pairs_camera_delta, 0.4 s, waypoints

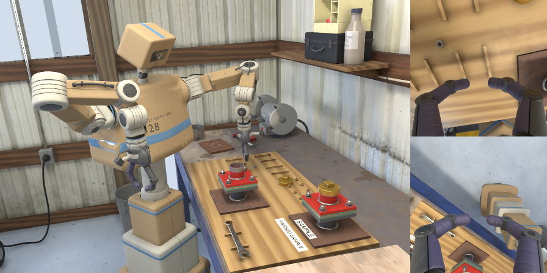R -194 166 1122, 7 94 32, -78 -15 61, 24, tips 0 -21 130, 0 20 130. L 187 106 1666, 6 95 31, 2 31 -95, 28, tips 0 23 130, 0 -22 130. Base. Camera 740, -7 -95 -32

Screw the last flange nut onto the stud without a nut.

R: position x=+0 y=-1 z=+1 rotation rx=+0.0 ry=+0.0 rz=+0.0 grip=+1 thumb thumb_x=+0 thumb_y=+0 thumb_z=+0 index index_x=+0 index_y=+0 index_z=+0 | L: position x=+60 y=+21 z=+105 rotation rx=-1.0 ry=-17.1 rz=-6.3 grip=+1 thumb thumb_x=+0 thumb_y=+0 thumb_z=+0 index index_x=+0 index_y=+0 index_z=+0 | base forward=+0 left=+0 turn_left=+0.0
